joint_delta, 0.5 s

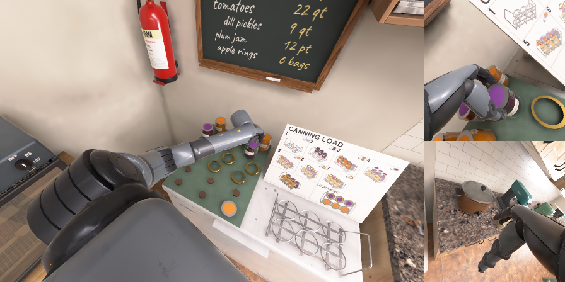R joints 75 134 -76 115 -90 57 -140, 429 -500 442, 2 -1 -100, 82 -57 2, 96, tips 17 -13 122, 29 106 123, 6 107 125, -18 107 121. L joints 25 33 -29 83 31 -54 16, 660 238 116, 1 1 -100, -97 24 -1, 64, tips 17 -6 123, 27 -86 125, 6 -86 124, -13 -40 65. Torso joints 838. Base. Camera 110 50 740, 51 43 -75, 65 -76 0

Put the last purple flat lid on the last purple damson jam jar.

L499496497491497510499501t500501500i500499500m500499500r500500501
